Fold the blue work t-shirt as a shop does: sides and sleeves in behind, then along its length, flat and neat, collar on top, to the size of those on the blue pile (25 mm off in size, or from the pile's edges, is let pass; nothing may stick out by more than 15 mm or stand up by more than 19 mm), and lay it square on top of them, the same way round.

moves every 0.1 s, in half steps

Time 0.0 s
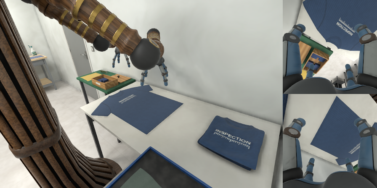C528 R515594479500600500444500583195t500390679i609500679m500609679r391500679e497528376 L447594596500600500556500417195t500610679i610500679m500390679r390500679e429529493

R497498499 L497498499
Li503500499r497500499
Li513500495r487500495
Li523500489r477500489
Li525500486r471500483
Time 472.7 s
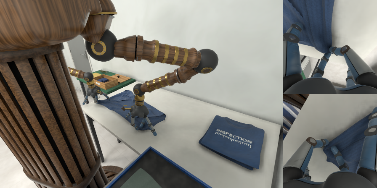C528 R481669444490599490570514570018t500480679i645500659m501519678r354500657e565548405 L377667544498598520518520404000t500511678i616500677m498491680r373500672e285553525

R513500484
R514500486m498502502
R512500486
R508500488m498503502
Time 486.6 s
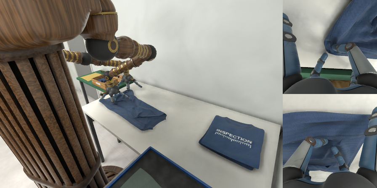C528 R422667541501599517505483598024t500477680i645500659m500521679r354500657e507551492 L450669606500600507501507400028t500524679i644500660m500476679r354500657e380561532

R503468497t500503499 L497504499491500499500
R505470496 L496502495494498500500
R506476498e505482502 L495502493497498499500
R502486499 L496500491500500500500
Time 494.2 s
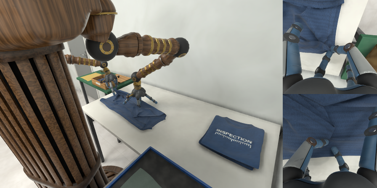C528 R482669519502599514512486598020t500480679i645500659m500521679r354500657e549540457 L416657586524597502403524496000t500518676i615500677m498499677r384500677e313553538

L491512495500508500500
L494506496500506500500
L497502497
Rt500497501
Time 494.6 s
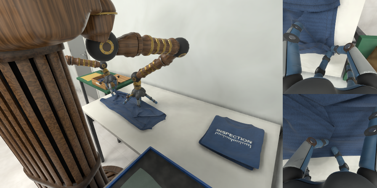C528 R482669519502599514512486598020t500480679i645500659m500521679r354500657e549540457 L415659586524597501403524500000t500518676i615500677m498499677r384500677e312554538

hold
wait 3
L494500496499504498500e499500498
L488500492500506496500e492502497
Rt500498501 L485500489500508496500
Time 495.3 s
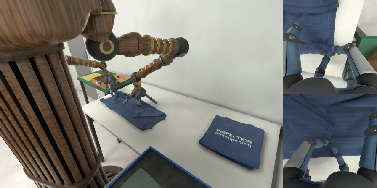C528 R482669519502599514512486598021t500480679i645500659m500521679r354500657e549540457 L414659585525597501403525503000t500518676i615500677m498499677r384500677e310553537

L482502488500512494500
L482504488500512494500
L480506489500512494500
L479508487500514494500
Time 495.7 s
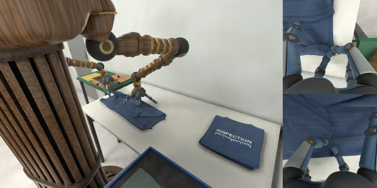C528 R482669519502599514512486598021t500480679i645500659m500521679r354500657e549540457 L411660583529596498405529510000t500518676i615500677m497499677r384500677e305556534

L481508486498512496500
L482510488498512496500
L482512488498512496500
L485514489499508498500
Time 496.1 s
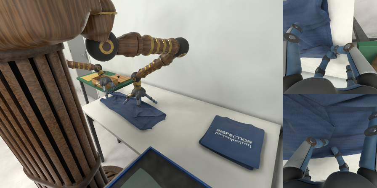C528 R482669519502599514512486598021t500480679i645500659m500521679r354500657e549540457 L406663580532594494408533520000t500518676i615500677m497499677r384500677e301559532

L485512491499508498500
L488510492499506498500
L491508495500504500500
L496504495e505500502
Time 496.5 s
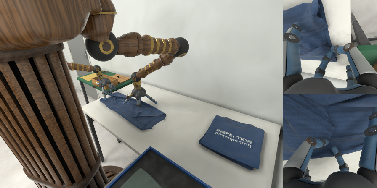C528 R482669519502599514512486598021t500480679i645500659m500521679r354500657e549540457 L404666579533594492409534524000t500518676i615500677m497499677r384500677e300561530

Le506498504
hold
hold
L499498498502500499500m503529477
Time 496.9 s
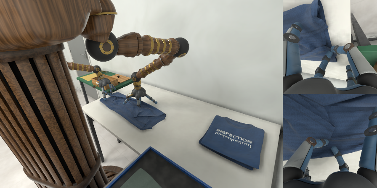C528 R482669519502599514512486598021t500480679i645500659m500521679r354500657e549540457 L404666579533594492409534524000t500518676i615500677m497499677r384500677e299560531

Lt500488493i508500496m503517485r492500496
Lt500499499i520500489m503492499r480500488
Lt500506502i522500487m503480501r478500487
Lt500509503i521500486m503476502r484500489
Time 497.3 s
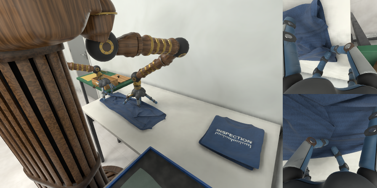C528 R482669519502599514512486598021t500480679i645500659m500521679r354500657e549540457 L404666579533594493409534524011t500520677i634500667m500489677r365500666e299560530

Lt500509503i514500489m501479502r486500489
Lt500503501i509500493m500490501
hold
Lm500501501
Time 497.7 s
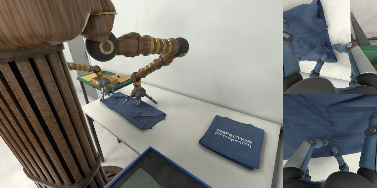C528 R482669519502599514512486598021t500480679i645500659m500521679r354500657e549540457 L404666579533594493409534524031t500525679i646500657m500474678r355500658e299560530

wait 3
Rt500499501
hold
hold
R499500498
Rt500498501
L497490499
L496482500501498502500
L493478499499494503500
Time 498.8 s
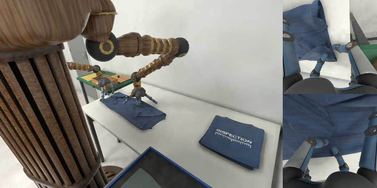C528 R482669519502599514512486598020t500480679i645500659m500521679r354500657e549540457 L403664579533594493409533524030t500525679i646500658m500475679r355500658e298559531

L494480496499494503500
L496480495501492502500
L495480493502490504500e498482505
Rt500498500 L494478492502488504500e496478506
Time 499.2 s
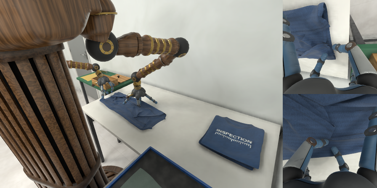C528 R482669519502599514512486598020t500480679i645500659m500521679r354500657e549540457 L402660578531595495407531518030t500525679i646500658m500475679r355500658e296556531

L494476492502488504500
L495476487500484504500
Rt500498501 L494474485500480504500
L492472482500476506500
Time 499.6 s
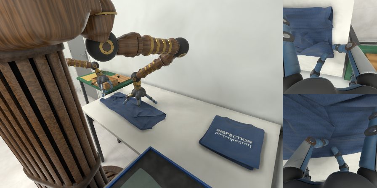C528 R482669519502599514512486598021t500480678i645500659m500521679r354500657e549540457 L400655576528596500404528506030t500525679i646500658m500475679r355500658e293551531

L493472479500474506500
L493474477499472507500
L493476477499470507500e497482503
L493476477498470505500e500482504
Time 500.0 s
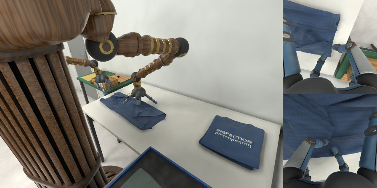C528 R482669519502599514512486598021t500480679i645500659m500521679r354500657e549540457 L398650572523597505404523485030t500525679i646500658m500475679r355500658e291547531

L493478477498470505500
L492482480498470505500
L493486479498470505500
R499494498 L493490479496470506500
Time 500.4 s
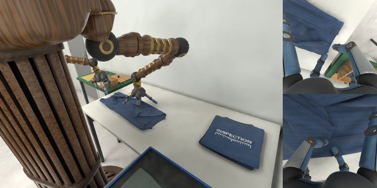C528 R482669519502599514512486598021t500480679i645500659m500521679r354500657e549540457 L396646568518598509410519462030t500525679i646500658m500475679r355500658e289545530

R499490498 L493494479496472506500
R499486498t500499501 L493494479498472505500
R499482498t500501500 L493494479497472503500e505502502
R500478500500498500500 L493494479497470503500e505502502
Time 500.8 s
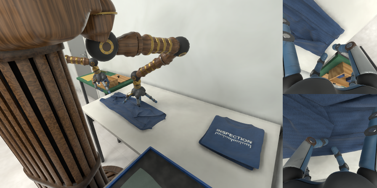C528 R481667519502599514512486598022t500478680i645500659m500521679r354500657e550538457 L395645565513599510418516445030t500525679i646500658m500475679r355500658e289546530

R500476500498498501500 L493496477497470503500e507508501
R498474501498498501500 L493496479497470503500
R499474503498496501500 L493496479497470503500
R499472503 L493496479497470503500
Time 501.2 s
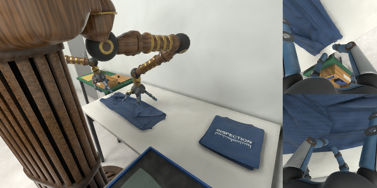C528 R481661520501599513510487599021t500480679i645500659m500521679r354500657e550534457 L393644560507599510435512425030t500525679i646500658m500475679r355500658e289548530

R497470503497496499500 L494496481496470502500
R495468509497494499500 L492496482496470502500
R492464516496492500500e489470520 L491496484496472502500e504506500
R490464524496490500500e485470526 L494498485496472502500
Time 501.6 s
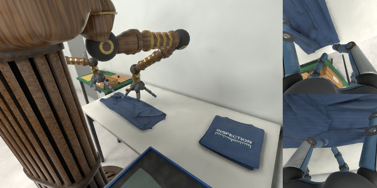C528 R480654522501599511505489599021t500480679i645500659m500520679r354500657e549528459 L391643556504600508454509412030t500525679i646500658m500475679r355500658e289550529

R488464529496488500500e480472530 L492498486496472502500
R485466532494486500500e478478531 L493498488496472502500
R483466533494486500500e476482532 L494498490496474502500
R483472533496488500500e474486532 L494500492496474502500
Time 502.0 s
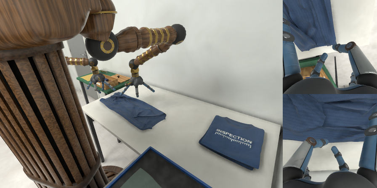C528 R477646529500600507495493600021t500480679i645500659m500520679r354500657e545522465 L390643554502600506474506404030t500525679i646500658m500475679r355500658e288553528

R483476531496488500500 L492500492496474502500
R484480528496490500500 L492500492496476500500
R485484526497492499500 L492504492496476500500
R483484527498492501500 L493504494496476502500
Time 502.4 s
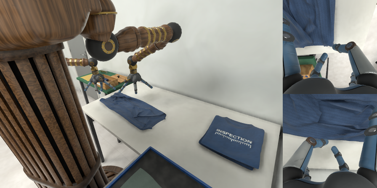C528 R474643535500600504488496599021t500480679i645500659m500520679r354500657e541521471 L388644553501600503491503401030t500525679i646500658m500475679r355500658e288556526

R484486524498492501500 L493504494496476502500
R486490523497492499500 L493504494497476499500
R486490523497492499500 L492504497497478499500e498512494
R485492521497494499500 L491504499497478499500
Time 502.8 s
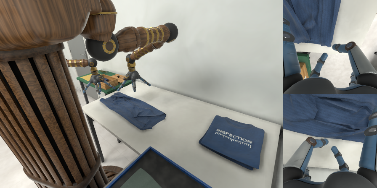C528 R470640542500600501481499598021t500480679i645500659m500520679r354500657e537521475 L386645552500600500511500401030t500525679i646500658m500475679r355500658e287559524

R487494516499494498500e479498522 L493506499497478499500
R488496514500496500500 L493508499497478499500
R492496512500496500500 L493506499497480499500
R496498506 L497502499498488501500
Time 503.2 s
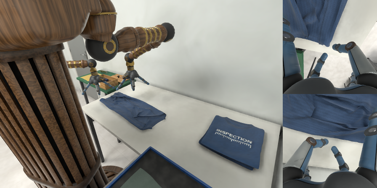C528 R468639545500600500478500597021t500480679i645500659m500520679r354500657e533521479 L385647552501600498528498404030t500525679i646500658m500475679r355500658e285563522

hold
L501500497500500500500
hold
L499498498
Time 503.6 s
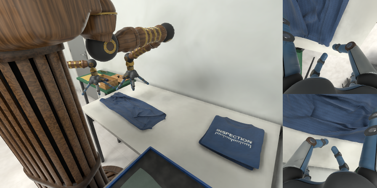C528 R468639546500600500477500597021t500480679i645500659m500520679r354500657e533521479 L385647552501600498529497404030t500525679i646500658m500475679r355500658e285563522

hold
R501498497 L500502500
L501508502500496500500
L502514504499494498500
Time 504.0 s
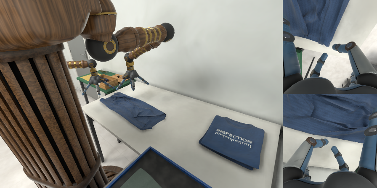C528 R468639546500600500477500597021t500480679i645500659m500520679r354500657e533521479 L384648553501600498531497405030t500525679i646500658m500475679r355500658e285564521

L500520506497494499500e509508501
L499524509497492499500
L499526509497492499500
L501530508499492498500
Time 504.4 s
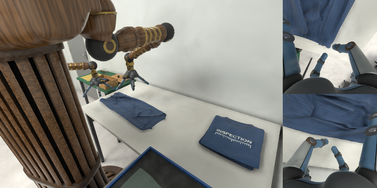C528 R468639546500600500477500597021t500480679i645500659m500520679r354500657e533520479 L384654555502600495536495407030t500525679i646500658m500475679r355500658e287566521

L500530506500494500500
L502532504500496500500
L501532502
L500532500e512512502
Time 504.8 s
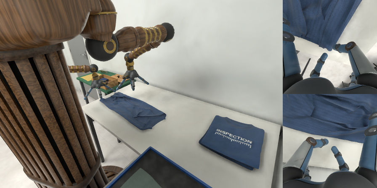C528 R468639546500600500477500597021t500480679i645500659m500520679r354500657e533520479 L384661556503600495539494408030t500525679i646500658m500475679r355500658e288571519

L501530497e512510502
L502528499e513512501
L502526499
L501522497
